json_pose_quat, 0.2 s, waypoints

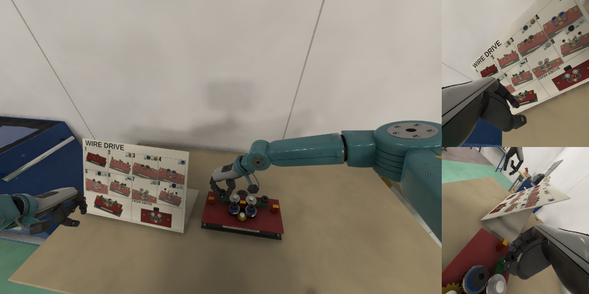R 488 -55 114, 0 0 -100, 42 91 1, 17, tips 15 30 124, 24 62 125, 7 63 125. L 411 371 164, 0 0 -100, -100 1 0, 9, tips 15 -29 125, 15 -64 125, 6 -44 74. Base. Camera 132 -9 598, 79 -9 -61, -11 -99 0
{"right": {"position": [0.488, -0.055, 0.114], "rotation": [0.002, 0.214, 0.977, 0.003], "gripper": 0.017, "thumb": [0.015, 0.030, 0.124], "index": [0.024, 0.062, 0.125], "middle": [0.007, 0.063, 0.125]}, "left": {"position": [0.411, 0.371, 0.164], "rotation": [0.002, -0.705, 0.709, 0.001], "gripper": 0.009, "thumb": [0.015, -0.029, 0.125], "index": [0.015, -0.064, 0.125], "middle": [0.006, -0.044, 0.074]}, "base": [0.000, 0.000, 0.000]}

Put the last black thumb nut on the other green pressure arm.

{"right": {"position": [0.488, -0.054, 0.109], "gripper": 0.003, "thumb": [0.018, 0.054, 0.115], "index": [0.022, 0.050, 0.121], "middle": [0.006, 0.050, 0.120]}, "left": {"gripper": 0.010, "thumb": [0.015, -0.030, 0.125]}}
